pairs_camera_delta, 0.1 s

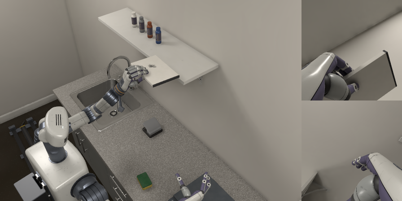R 168 307 1188, -2 -75 66, 100 -3 0, 96, tips 15 -12 123, 21 106 124, 4 106 125, -13 107 122, -28 104 102. L -24 -127 1395, 94 -34 8, 13 55 83, 6, tips 16 -37 123, 21 -59 126, 5 -56 126, -12 -55 122, -27 -55 108. Base. Camera 1572, -4 -74 -67

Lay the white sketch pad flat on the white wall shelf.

R: position x=+0 y=+0 z=+0 | L: position x=+34 y=-15 z=+18 rotation rx=+0.2 ry=-0.3 rz=-1.2 grip=-6 thumb thumb_x=+0 thumb_y=-32 thumb_z=-16 index index_x=-1 index_y=+26 index_z=-13 middle middle_x=+0 middle_y=+10 middle_z=-5 ring ring_x=-1 ring_y=+2 ring_z=-1 little little_x=+0 little_y=+0 little_z=+0 | base forward=+0 left=+0 turn_left=+0.0
